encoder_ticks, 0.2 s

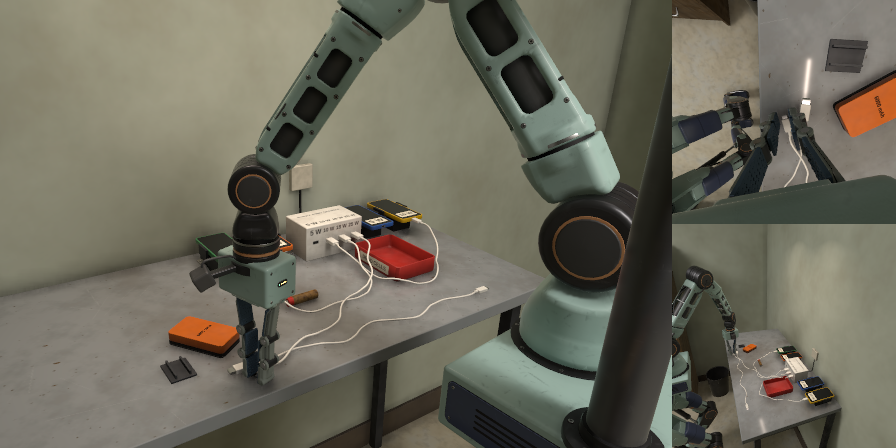R joints -16 31 23 120 -21 33 -49, 371 242 823, 0 1 -100, 97 22 1, 18. Torso joints 312. Base. Camera -223 608 1316, 71 -61 -36, -64 -77 3
1866,2402,2306,3409,1807,2419,1488,18,312,0,0,2048

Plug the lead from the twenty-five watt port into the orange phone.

1886,2398,2305,3420,1805,2412,1471,18,312,0,0,2048
